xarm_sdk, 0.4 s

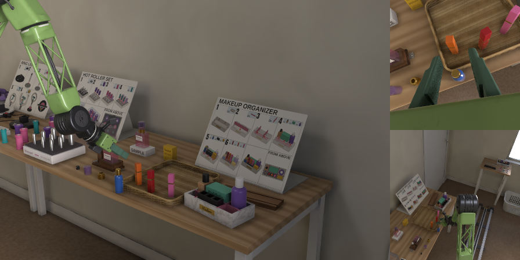R 756 61 146, 51 55 -66, 73 -68 0, 44. Base. Camera 1181 -1486 745, -10 95 -31, 99 11 0
arm.set_servo_cartesian([755.6, 61.4, 145.9, 179.8, -48.6, 47.2])
arm.set_gripper_position(356)
base.move(0.0, 0.0, 0.0)

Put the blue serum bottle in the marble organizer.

arm.set_servo_cartesian([745.6, 70.5, 130.0, 180.0, -49.7, 47.7])
base.move(-0.1, 0.0, 0.0)
